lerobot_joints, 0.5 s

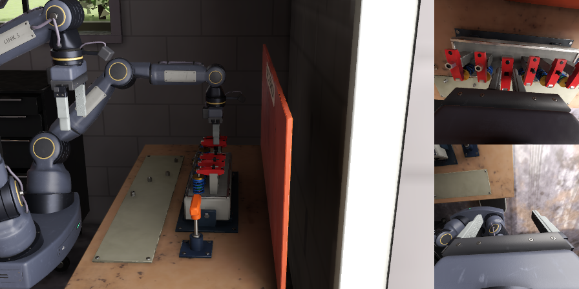R joints -114 15 -118 71 -7 114 -7, 309 -275 437, 0 0 -100, 0 -100 0, 110. L joints 2 43 -1 48 -19 89 -2, 604 303 201, 1 0 -100, -1 -100 0, 22. Torso joints 587. Base. Camera 672 -1368 738, -4 95 -32, 100 4 -1
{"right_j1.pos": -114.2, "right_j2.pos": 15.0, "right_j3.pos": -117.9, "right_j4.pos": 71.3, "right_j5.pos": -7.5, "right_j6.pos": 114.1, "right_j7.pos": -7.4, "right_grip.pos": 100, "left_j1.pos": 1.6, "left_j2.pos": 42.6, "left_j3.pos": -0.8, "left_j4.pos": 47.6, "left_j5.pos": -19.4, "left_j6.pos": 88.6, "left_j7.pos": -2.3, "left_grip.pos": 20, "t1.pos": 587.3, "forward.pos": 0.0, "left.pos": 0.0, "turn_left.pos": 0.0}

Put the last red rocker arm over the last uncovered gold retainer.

{"right_j1.pos": -114.2, "right_j2.pos": 15.0, "right_j3.pos": -117.8, "right_j4.pos": 71.3, "right_j5.pos": -7.5, "right_j6.pos": 114.1, "right_j7.pos": -7.4, "right_grip.pos": 100, "left_j1.pos": 2.0, "left_j2.pos": 42.9, "left_j3.pos": -0.9, "left_j4.pos": 49.5, "left_j5.pos": -19.5, "left_j6.pos": 86.5, "left_j7.pos": -2.0, "left_grip.pos": 0, "t1.pos": 587.3, "forward.pos": 0.0, "left.pos": 0.0, "turn_left.pos": 0.0}
